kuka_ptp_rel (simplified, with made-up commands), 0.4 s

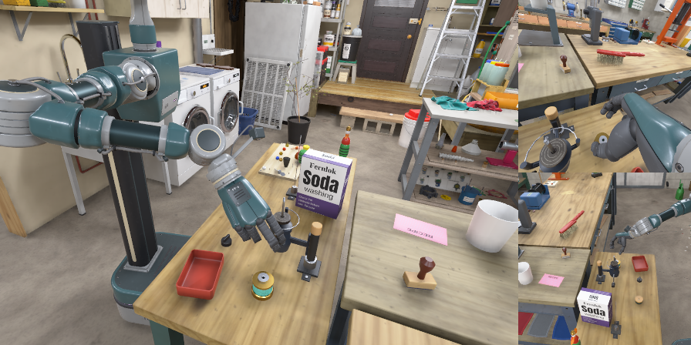R joints 18 95 -29 111 -131 52 -77, 515 -460 158, 37 22 -90, 55 -83 3, 54, tips 15 12 124, 24 81 126, 6 82 125, -10 41 64, -22 39 58. Torso joints 606. Camera 539 -923 558, -10 87 -49, 99 14 5

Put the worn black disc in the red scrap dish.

PTP_REL {A1 25.77, A2 -25.58, A3 -1.88, A4 0.43, A5 -9.09, A6 44.86, A7 -17.76}
GRIP(54.3)
SET_ring({ring_x 0.0, ring_y -1.1, ring_z 1.4})
SET_little({little_x 1.1, little_y -0.7, little_z 1.5})
